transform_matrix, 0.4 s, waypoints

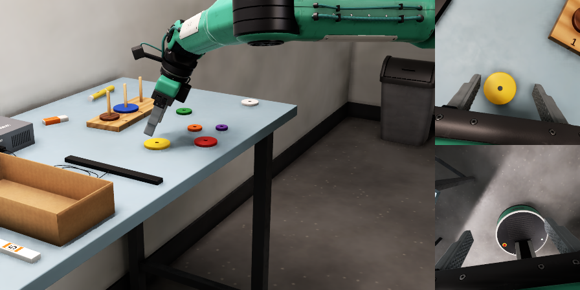R 574 58 316, 0 0 -100, 0 -100 0, 110. L 431 772 51, 16 36 -92, 93 -38 1, 80. Camera -890 984 510, 90 -25 -36, -26 -96 0
right matrix: 1.000 0.000 -0.002 0.574 0.000 -1.000 -0.002 0.058 -0.002 0.002 -1.000 0.316; gripper: 0.110
left matrix: 0.342 0.927 0.155 0.431 0.854 -0.375 0.360 0.772 0.392 0.010 -0.920 0.051; gripper: 0.080

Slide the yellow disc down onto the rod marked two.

right matrix: 1.000 0.000 -0.001 0.575 0.000 -1.000 -0.001 0.058 -0.001 0.001 -1.000 0.316
left matrix: 0.343 0.927 0.152 0.421 0.856 -0.375 0.357 0.770 0.388 0.008 -0.922 0.032
